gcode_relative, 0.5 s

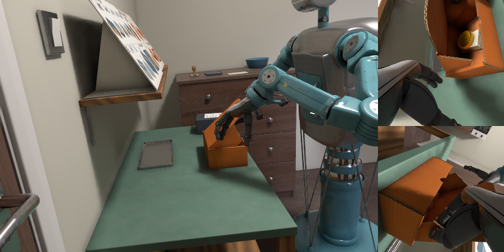R 487 -2 864, 94 -3 -33, 5 100 3, 0, tips 15 31 124, 20 44 123, 5 45 124. L 511 258 889, 32 27 -91, -66 75 -1, 86, tips 15 4 124, 21 -97 126, 4 -97 126. Base. Camera 669 1129 1205, -2 -96 -28, -99 5 -9

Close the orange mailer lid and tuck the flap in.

T2 G91 G1 X28.4 Y-34.1 Z4.1 A3.9 B16.6 C10.1 S86.3
